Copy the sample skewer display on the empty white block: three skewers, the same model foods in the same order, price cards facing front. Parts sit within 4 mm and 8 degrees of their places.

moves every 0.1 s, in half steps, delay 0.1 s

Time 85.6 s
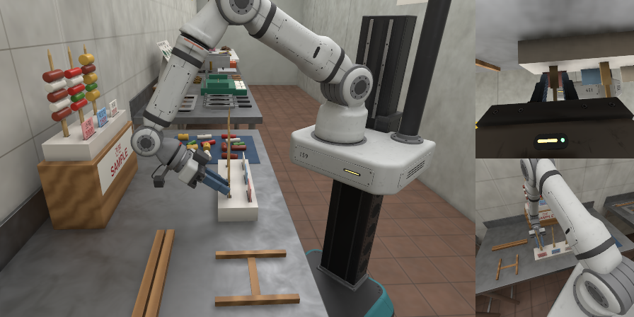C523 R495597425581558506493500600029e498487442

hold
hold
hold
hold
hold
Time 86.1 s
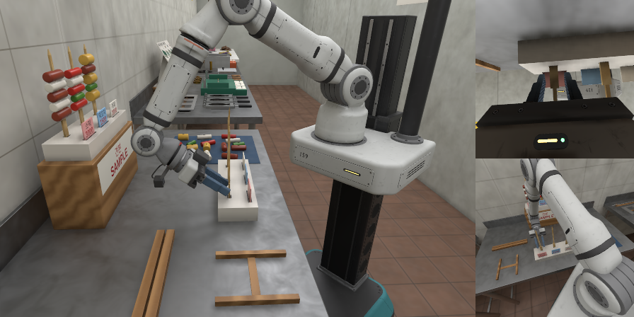C523 R495597425581558506493500600034e498487442

hold
R493490500
R486478499500500500503
R476460502
R469440504500500500510
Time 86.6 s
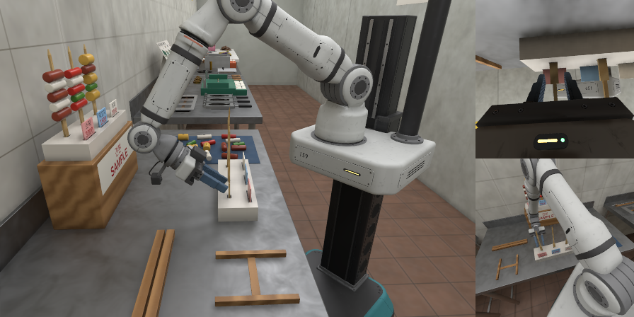C523 R493594425581558506493500600036e498486442

R466420509
R465408516500500500508
R469408527
R475418539502500501504
R483442558500498503500
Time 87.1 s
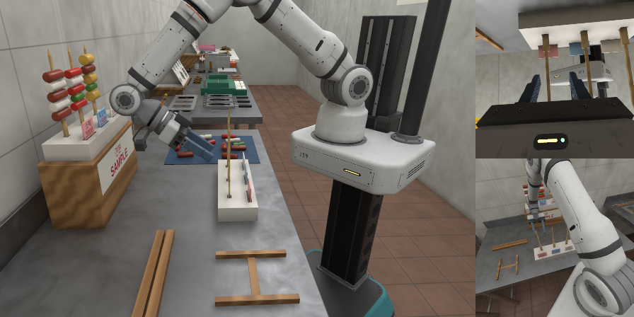C523 R484572429581558505493500600056e502477448

R489466577499498504503
R495488595499498504500
R500502606500498507500
R502508610501496508500
R502510612501496508505
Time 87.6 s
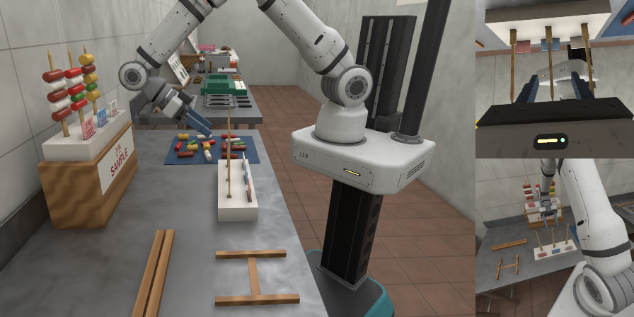C523 R483566453578563506492500600059e506469460

R500510611500496510500
R500510611500498510500
R500508611501498508500
R500508611500496507505
R500510611498496509500
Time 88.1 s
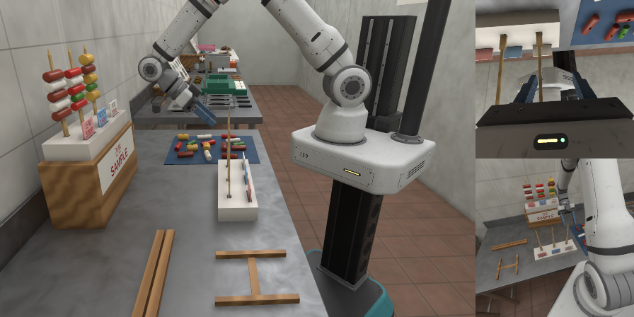C523 R483569483572569507490500600068e508465475

R502510612500496510500
R502510612501496508500
R500510611501496508504
R500516606501496508500
R504524596500498507500
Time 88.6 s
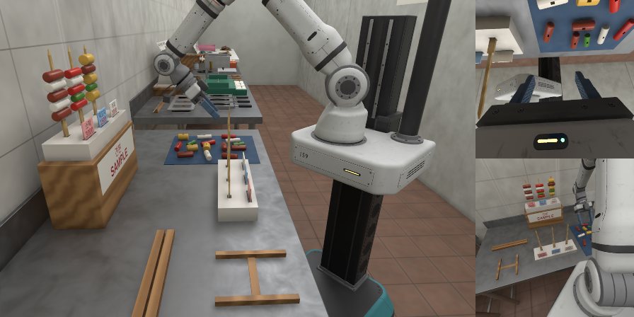C523 R483571513567574508488500599073e511464489

R510546579501498506500
R518566559
R524584541500498503500
R527594528
R521588519
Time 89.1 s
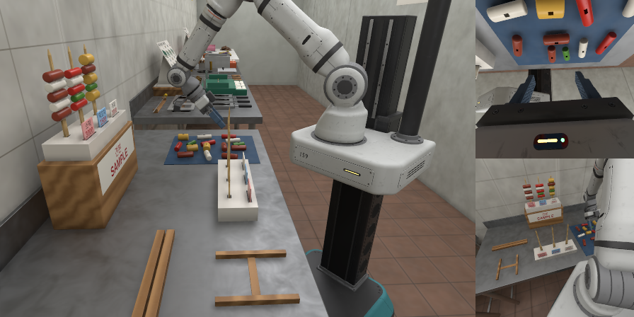C523 R488588530564576509486500599073e508471501

R514574511
R508552506
R506530502
R502512501
R500504500
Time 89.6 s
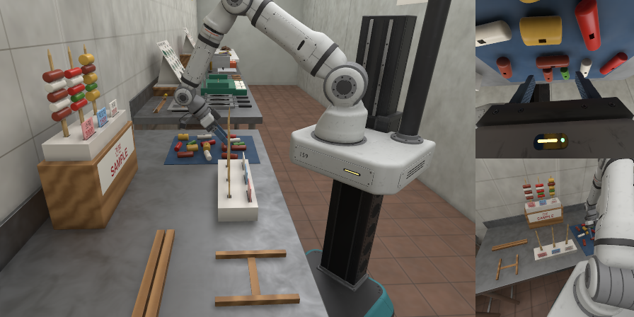C523 R491603532564576509486500599073e502480506

hold
hold
R498504499
R497512498500502500500
R495522496500504500500
R497528498500504500500
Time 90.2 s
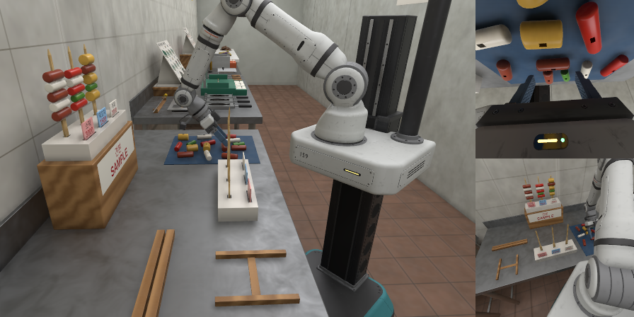C523 R491604532564577509487500599073e501481506

R498526499
R500518500
R500508500
R500502500
hold
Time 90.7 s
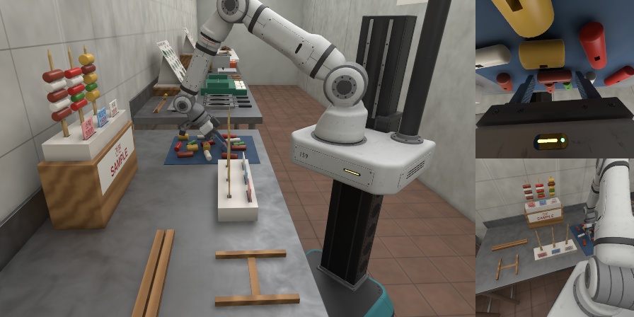C523 R490609531564577507488500599073e499486507

hold
R500500500500500500481
hold
hold
hold
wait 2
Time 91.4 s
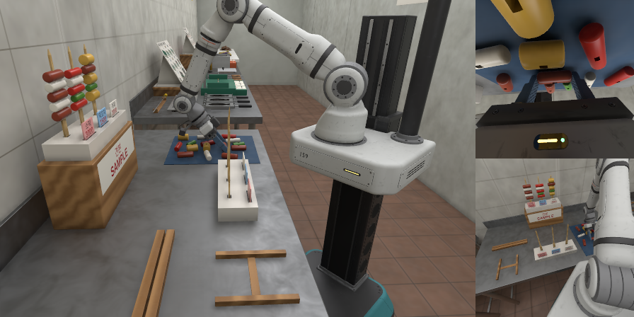C523 R490609531564577507488500599059e499486507

R500498500500500500493
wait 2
R500500500
hold
R500494500
R500484500
R499468494
R496452482
R491444463
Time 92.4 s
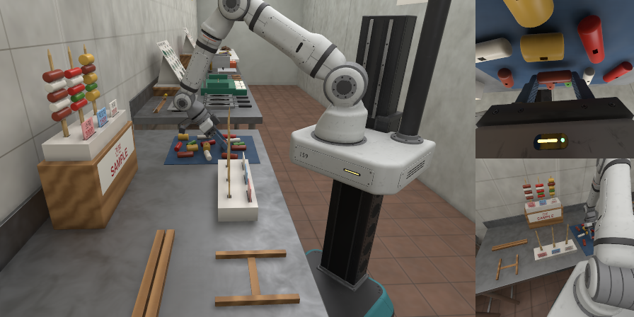C523 R490606531564577507488500599059e500483507

R483442439500502500500
R478446423
R474450409498502499500
R473454404
R473454401498502499500
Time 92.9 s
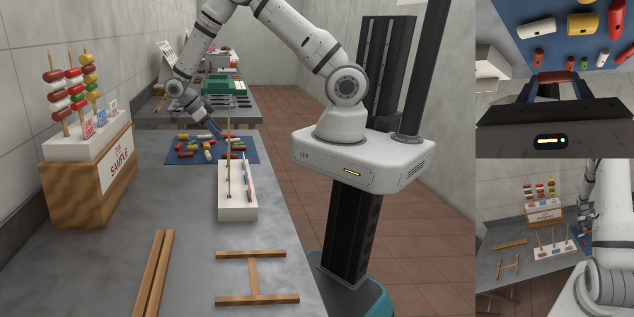C523 R485591514564577507489500599059e504473494

R474454402
R474454402500502500500
R474456402
R480456401498504499500
R489454403
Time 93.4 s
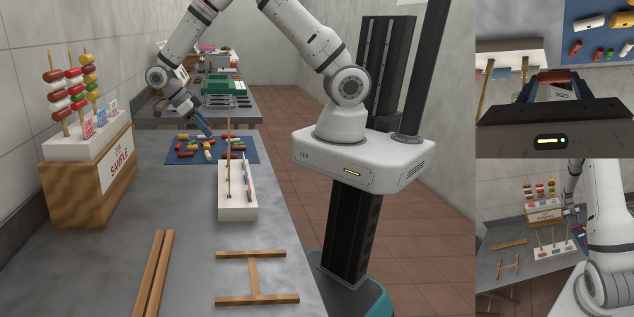C523 R478579488564577507490499599059e506468479

R501454403
R514452403500502500500
R523454401
R527454402
R529452404498502499500
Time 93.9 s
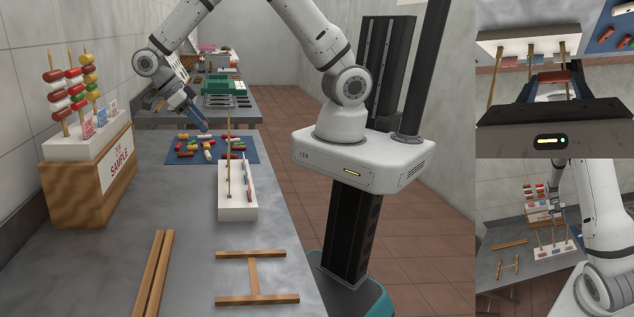C523 R479567461564577506492499600059e512462466

R529452404498504499500
R529452404
R525456408
R523460414
R518468433500502500500
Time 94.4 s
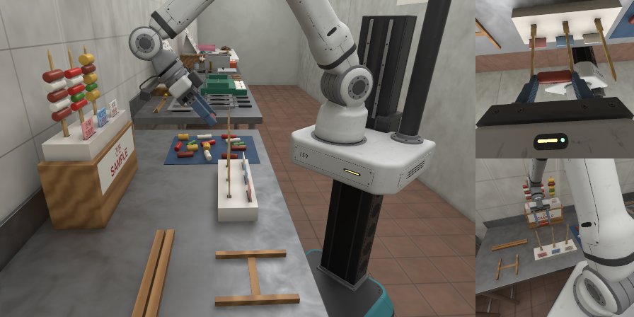C523 R487554435564576505493499600059e522456456

R514476455
R507486475498502499500
hold
hold
hold
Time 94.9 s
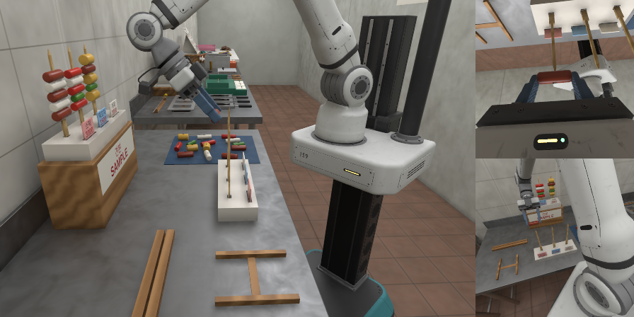C523 R490549424565576504494500600059e525455452

R502500501
hold
hold
R509500502
R519500502
R530500500
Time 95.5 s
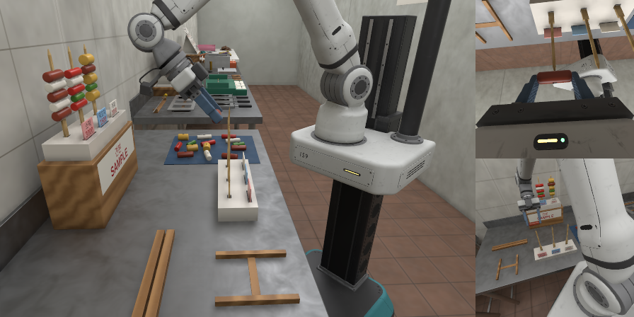C523 R491549425565576504494500600059e525454452

R537502501
R530506503
R519510502
R507514500
R501520498
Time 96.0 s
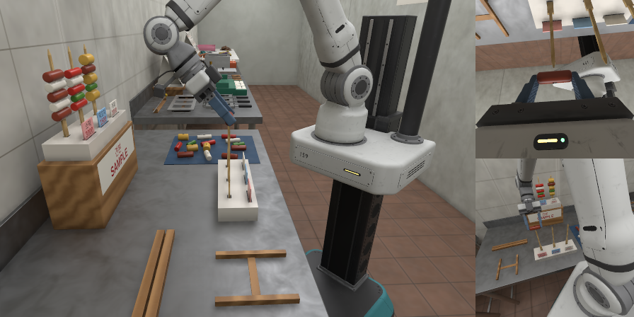C523 R498551425565576504494500600059e530452453

R500530500
R499542502
R499558502
R500568500
R500574500
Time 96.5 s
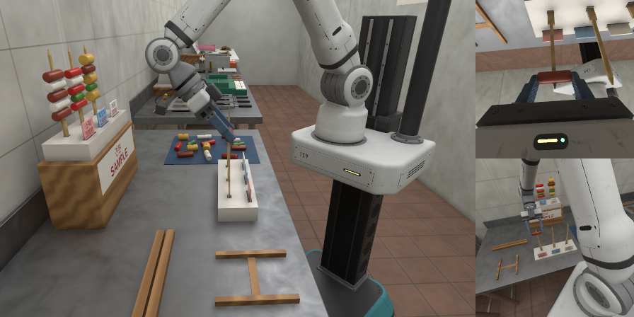C523 R498562425565576504494500600059e525455451

R500576500
R502576501
R502574501
R500566500
R499554502
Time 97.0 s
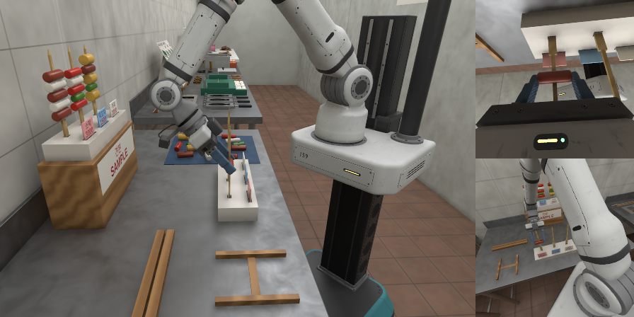C523 R498583425565576504494500600059e515464446

R499534502
R500518500
R500506500
hold
hold
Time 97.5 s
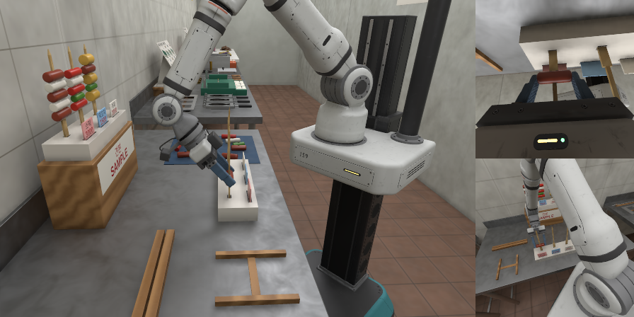C523 R498590425565576504494500600059e510469444

R500500500500500500515
hold
hold
hold
hold
hold
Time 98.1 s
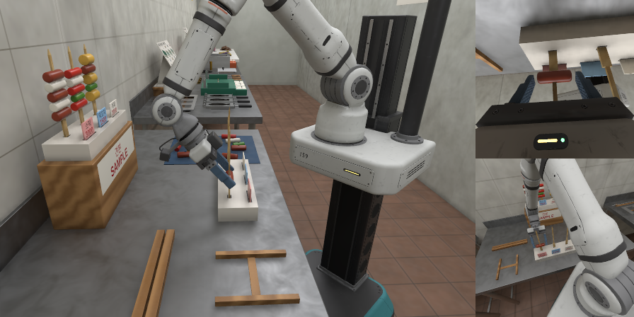C523 R498590425565576504494500600074e510469444

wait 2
R493492500
R482484501
R466474504
R455468513
R449466534500502500500
R451468558
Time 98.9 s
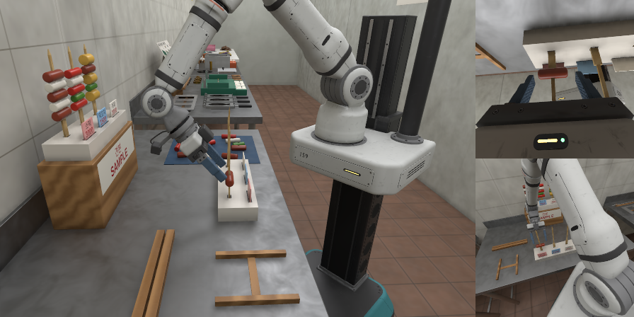C523 R491585426565576504494500600074e510469446

R455474579500502500500
R459480592
R459482600502502501500
R461482601502502501500
R461482601500502500500
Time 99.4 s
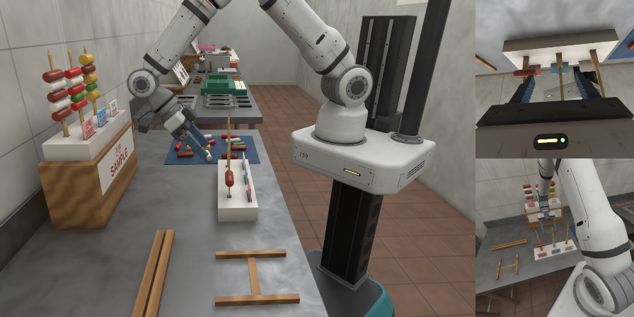C523 R479578447565576502497500600074e507468459

R462482602500502500500
R461486601500504500500
R462492599
R463508598502502501500
R463522595502502501500
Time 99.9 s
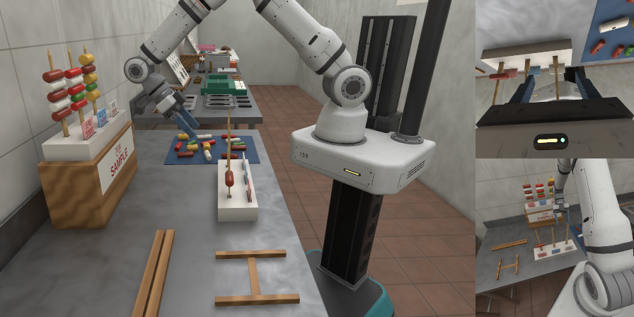C523 R468574474565576500500501600074e503470474

R463534595
R463540595500502500500
R464544593
R464546593502502501500
R464546593502502501500
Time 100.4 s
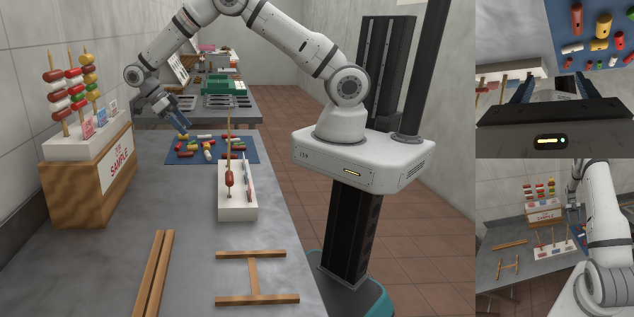C523 R458583500564577498502501600074e495483488

R464546593502502501503
R465546589500502500500
R467546583500502500500
R473546568502502501500
R481544548
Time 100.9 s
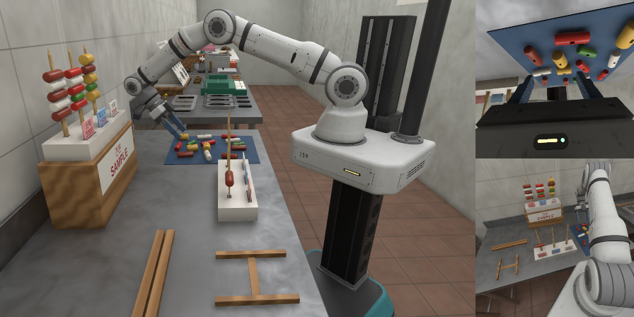C523 R449595524564576496505501600077e488503502

R488534526
R494524511
R499512502
R501504498500500500500
hold
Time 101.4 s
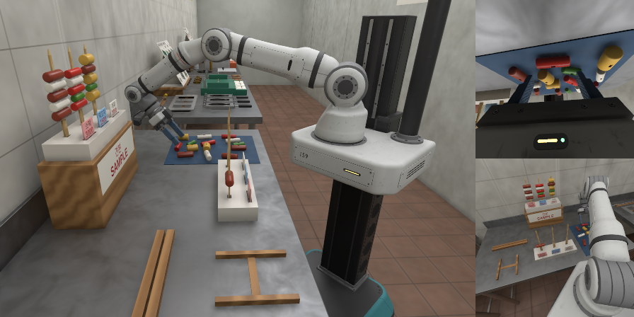C523 R446603531564577497505500600077e486514506

hold
R500506500
R497512500
R496522499
R496528499
